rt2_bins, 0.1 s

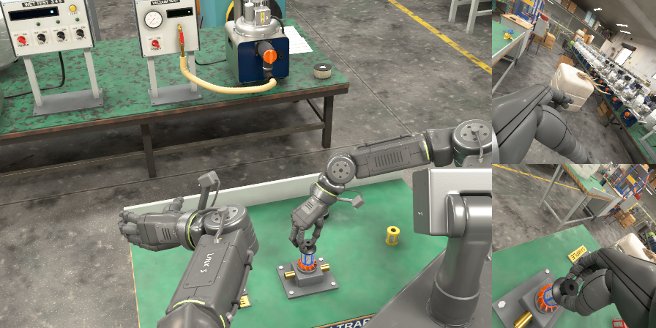R 481 -182 122, -1 -1 -100, 24 97 -1, 20, tips 12 24 104, 21 56 105, 5 56 105, -8 34 52, -17 33 48. L 504 210 446, 84 -42 -34, -42 -90 8, 81, tips 13 10 103, 18 -89 104, 3 -89 105, -11 -90 102, -24 -88 86. Base. Camera -161 595 1058, 61 -55 -57, -69 -72 -3

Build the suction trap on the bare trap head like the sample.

0 128 128 128 128 128 94 241 128 129 128 127 127 128 128 128 128 128 128 128 128 128 127 128 128 128 128 128 128 0 128 128 128 128 128 128 128 128 128 128 128 128 128 128 128 128 128 128
